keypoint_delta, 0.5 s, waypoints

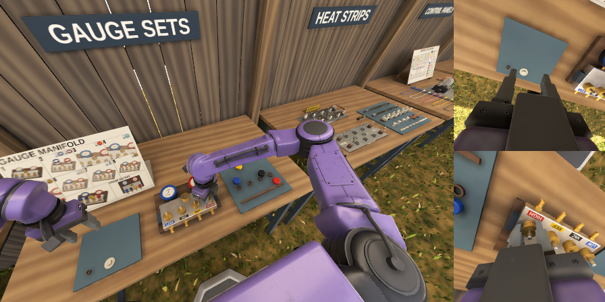R -79 578 291, 0 100 0, -43 0 -90, 26. L -430 499 144, 0 100 0, 82 0 57, 50. Base. Camera 641, 0 72 70, 100 0 0

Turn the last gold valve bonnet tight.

R500500500500500458499500542 L500500500 B500500500
